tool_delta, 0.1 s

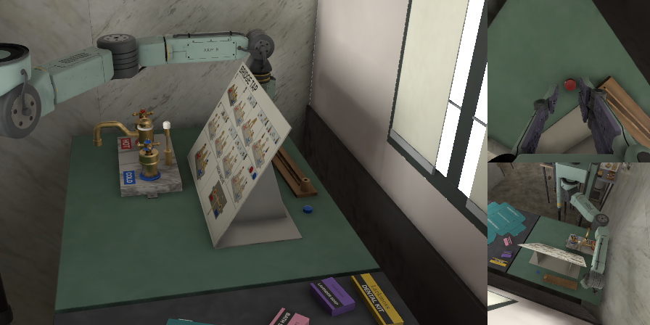R 50 650 1442, 0 100 0, 86 0 -51, 32. Base. Camera 1456, 1 46 89, 100 -2 0

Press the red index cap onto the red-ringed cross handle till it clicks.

R500501512 B500500500
